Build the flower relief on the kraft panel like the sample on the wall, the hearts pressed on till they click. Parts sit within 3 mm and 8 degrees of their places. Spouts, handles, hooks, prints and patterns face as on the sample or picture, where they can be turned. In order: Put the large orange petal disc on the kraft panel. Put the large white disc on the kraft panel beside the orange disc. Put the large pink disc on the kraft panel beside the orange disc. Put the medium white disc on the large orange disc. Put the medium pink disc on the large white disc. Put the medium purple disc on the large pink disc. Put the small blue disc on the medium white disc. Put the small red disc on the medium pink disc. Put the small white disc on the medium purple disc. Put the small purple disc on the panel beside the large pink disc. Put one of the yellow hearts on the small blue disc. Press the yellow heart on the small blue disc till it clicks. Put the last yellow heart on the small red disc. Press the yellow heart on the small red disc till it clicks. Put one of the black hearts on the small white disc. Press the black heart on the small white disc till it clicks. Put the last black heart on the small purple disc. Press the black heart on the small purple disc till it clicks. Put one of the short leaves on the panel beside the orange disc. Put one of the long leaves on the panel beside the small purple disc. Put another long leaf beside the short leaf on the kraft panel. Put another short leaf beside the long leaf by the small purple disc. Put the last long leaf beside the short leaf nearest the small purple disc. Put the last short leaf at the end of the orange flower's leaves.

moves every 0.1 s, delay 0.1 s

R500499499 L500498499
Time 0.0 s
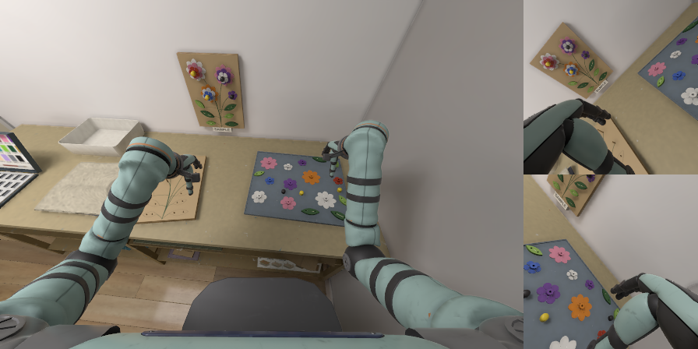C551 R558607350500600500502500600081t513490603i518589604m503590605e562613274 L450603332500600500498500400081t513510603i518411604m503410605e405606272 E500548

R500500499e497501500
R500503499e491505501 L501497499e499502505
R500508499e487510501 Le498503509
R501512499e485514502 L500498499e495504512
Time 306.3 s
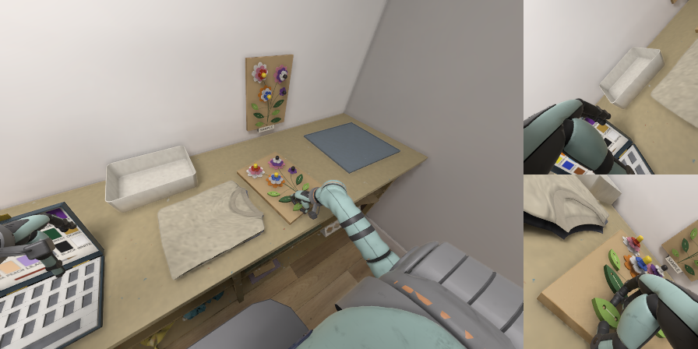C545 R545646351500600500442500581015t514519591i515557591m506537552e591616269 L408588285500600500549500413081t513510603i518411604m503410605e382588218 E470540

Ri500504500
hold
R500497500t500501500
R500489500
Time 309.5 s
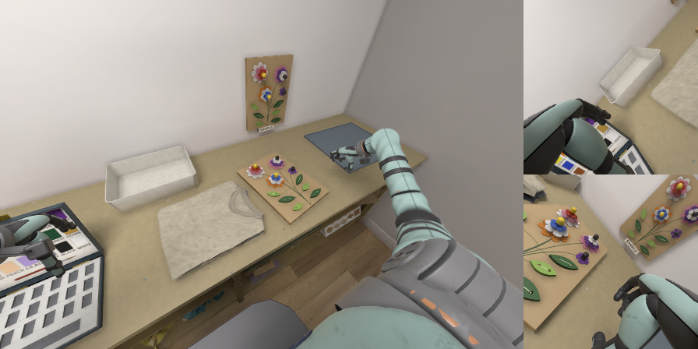C545 R590620388500600500442500581033t513508592i513571592m505536562e600592299 L408588285500600500549500413081t513510603i518411604m503410605e382588218 E470540

hold
hold
hold
hold
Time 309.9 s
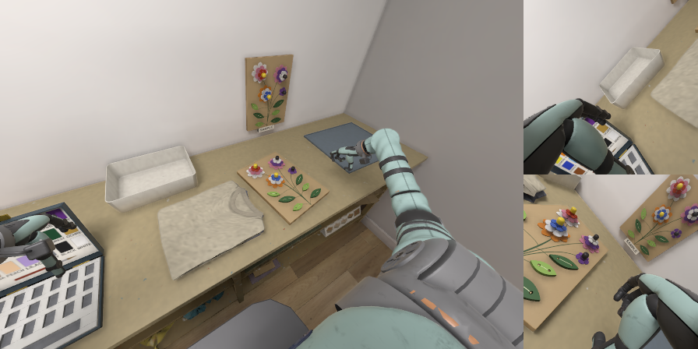C545 R590620388500600500442500581033t513508592i513571592m505536562e600592299 L408588285500600500549500413081t513510603i518411604m503410605e382588218 E470540

done
